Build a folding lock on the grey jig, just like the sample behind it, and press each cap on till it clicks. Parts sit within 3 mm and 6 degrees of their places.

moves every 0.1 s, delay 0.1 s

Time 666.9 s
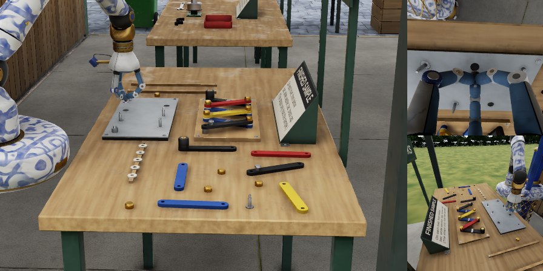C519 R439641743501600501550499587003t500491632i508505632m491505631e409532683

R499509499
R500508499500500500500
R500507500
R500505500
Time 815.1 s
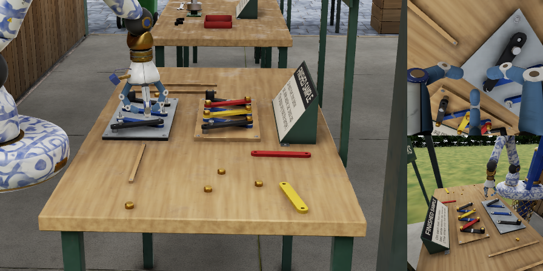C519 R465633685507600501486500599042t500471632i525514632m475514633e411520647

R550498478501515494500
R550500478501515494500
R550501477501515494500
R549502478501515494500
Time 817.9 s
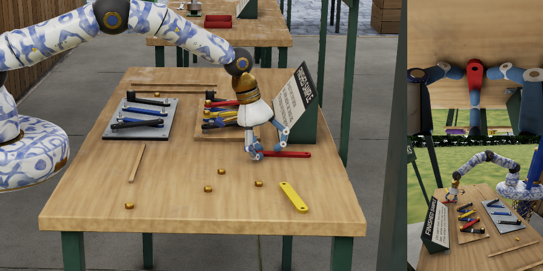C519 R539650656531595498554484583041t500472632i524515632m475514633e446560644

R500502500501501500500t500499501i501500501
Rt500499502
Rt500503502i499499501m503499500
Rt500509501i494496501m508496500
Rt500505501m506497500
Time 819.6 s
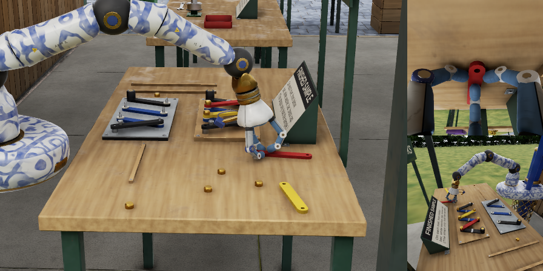C519 R539651656531595499554483582020t500480631i516513632m489506629e446560644

R495501500
R492501500m502499499
R489501501
R487501501
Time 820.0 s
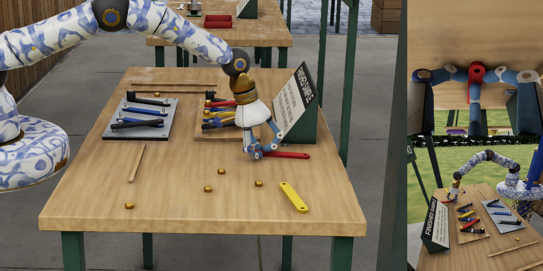C519 R536651657531595499554483582017t500481631i516513632m492505627e444557644

R487501502
R486501502
R485501502
R484501501
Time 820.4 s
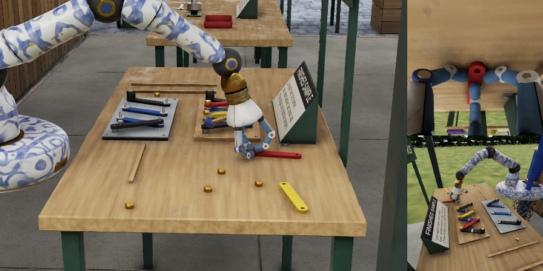C519 R531651657531595499554483582017t500481631i516513632m492505627e441551644

R484501501i493488493
R484501502
R483501502500500500500
R483501502
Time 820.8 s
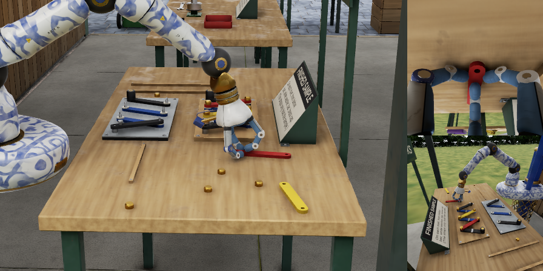C519 R524651657531595499554483582017t500481631i516513632m492505627e438546644

R483501502
R486501502
R489501502
R494501501i494487493
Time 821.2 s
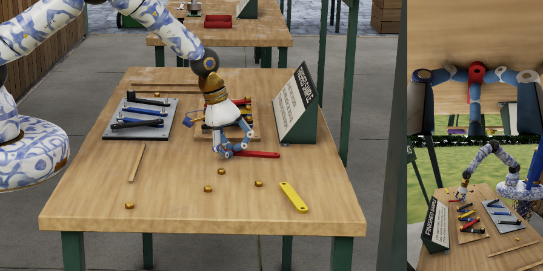C519 R518651658531595499554483582017t500481631i516513632m492505627e435542645

hold
hold
Rt500505498i493493495
R500500500t500502499i498497498
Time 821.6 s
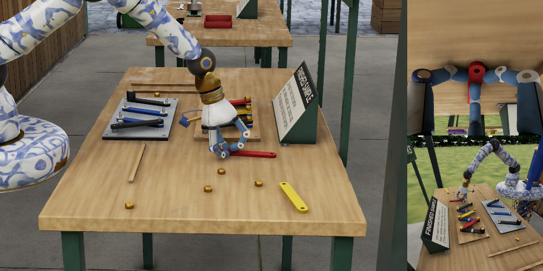C519 R516651658531595499554484582017t500480631i516513632m492505627e435541645

Rt500499500i500501500
Rt500498500i501501500m499501500
Rt500497500i502501500m498501500
Rt500497500i503501500m497502500
Rt500493501i506502500m492504502
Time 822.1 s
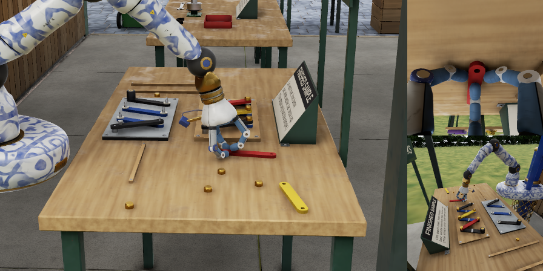C519 R516651658531595499554484582020t500479631i517514632m491505627e435541645

Rt500487503i510504502m485508504
Rt500486503i511503502m486508505
Rt500487503i511502502m489507504
R500496500t500490503i509501502
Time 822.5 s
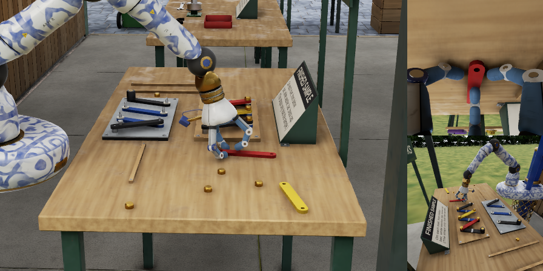C519 R517650658531595499554483582042t500469632i525517633m478513631e435541645

R500488500t500493502m497502501
R503482500499496503500t500499500i502500501m498501501
R506481499498490507500t500506498i496499498
R510485498498487510500t500507498
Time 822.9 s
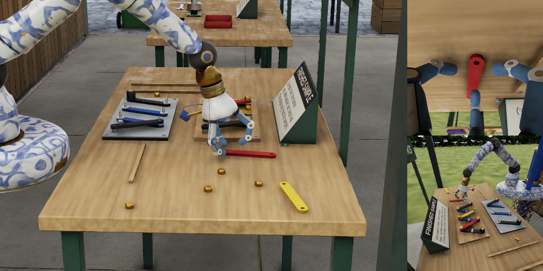C519 R517645658528596499551486585054t500462634i532517635m474515632e434541643

R513489498499485511500i496499498
R514493499499485511500
R515495499499485511500t500501500
R515498499500486510500
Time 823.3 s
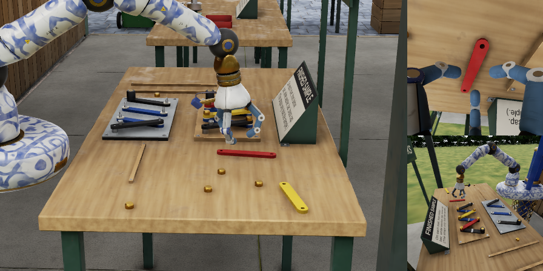C519 R521641658514599500535495593048t500468632i528516632m473515633e439548640

R513502499500488509500
R509503500500492506500
hold
hold
